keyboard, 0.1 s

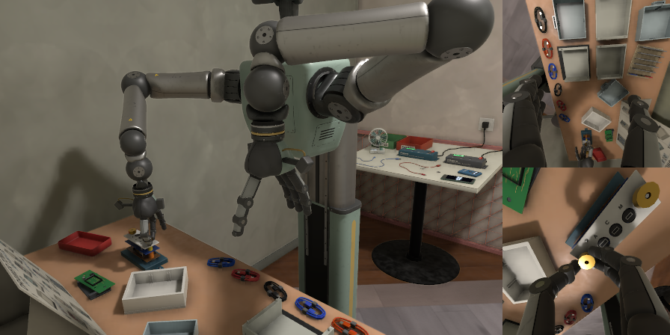R -348 548 1032, 1 100 1, 2 -1 100, 17, tips 0 -17 145, 23 12 145, 0 18 147, -23 79 145. L 21 296 625, -1 100 -1, -79 -1 -61, 126, tips 0 76 145, 23 -74 147, 0 -74 147, -23 -74 147. Base. Camera 645, -2 30 95, 100 5 0

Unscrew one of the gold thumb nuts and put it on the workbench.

R> r1 w1 q13 x15
